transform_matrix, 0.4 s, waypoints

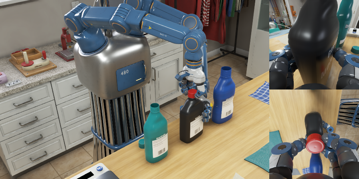R 642 -22 1128, 0 0 -100, -100 9 0, 28, tips 0 -26 115, 16 24 116, -15 25 117. L 638 4 1003, 60 -79 -9, -80 -61 0, 62, tips 0 50 116, 15 -34 117, -15 -34 117. Camera 1395 -824 1765, -72 49 -49, 60 80 -7
right matrix: -0.093 -0.996 0.000 0.642 -0.996 0.093 0.002 -0.022 -0.002 0.000 -1.000 1.128; gripper: 0.028; thumb: 0.000 -0.026 0.115; index: 0.016 0.024 0.116; middle: -0.015 0.025 0.117
left matrix: 0.052 -0.795 0.604 0.638 -0.076 -0.606 -0.792 0.004 0.996 -0.004 -0.092 1.003; gripper: 0.062; thumb: 0.000 0.050 0.116; index: 0.015 -0.034 0.117; middle: -0.015 -0.034 0.117

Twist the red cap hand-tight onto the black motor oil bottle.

right matrix: -0.725 -0.689 0.002 0.640 -0.689 0.725 0.002 -0.024 -0.003 0.000 -1.000 1.123; gripper: 0.013; thumb: 0.000 -0.011 0.107; index: 0.011 0.012 0.111; middle: -0.012 0.011 0.111
left matrix: 0.053 -0.795 0.604 0.638 -0.074 -0.607 -0.792 0.004 0.996 -0.003 -0.091 1.003; gripper: 0.047; thumb: 0.000 0.030 0.113; index: 0.015 -0.020 0.112; middle: -0.015 -0.020 0.112
